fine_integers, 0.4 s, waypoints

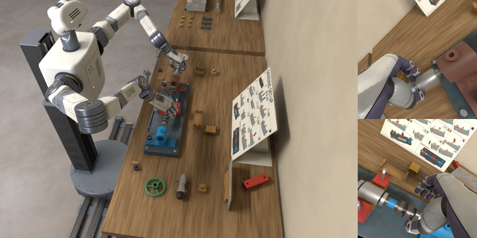R 489 -95 148, 0 16 -99, 100 -1 0, 61, tips 15 9 124, 21 84 125, 4 85 125, -13 84 122, -27 87 109. L 491 292 97, 0 4 -100, -100 -1 0, 20, tips 14 -33 123, 23 -67 126, 5 -69 124, -10 -43 56, -22 -42 51. Base. Camera 691 -1041 1145, -10 67 -74, 99 14 0
48932,-9542,14802,-21476,-21290,-1739,6080,1513,876,12424,2121,8446,12535,430,8465,12477,-1277,8443,12197,-2713,8656,10927,49067,29206,9739,-22139,21900,388,2033,1383,-3281,12346,2280,-6730,12562,543,-6899,12437,-1046,-4311,5568,-2197,-4160,5089,0,0,0

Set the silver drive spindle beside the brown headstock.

48878,-9564,14827,-21475,-21291,-1750,6059,1518,797,12413,2115,8521,12495,435,8447,12474,-1273,8462,12198,-2706,8673,10923,48919,28017,9889,-22126,21818,534,541,2020,-6809,10626,2095,-4240,11647,529,-5850,12005,-1023,-4261,5574,-2137,-4108,5138,0,25,-1
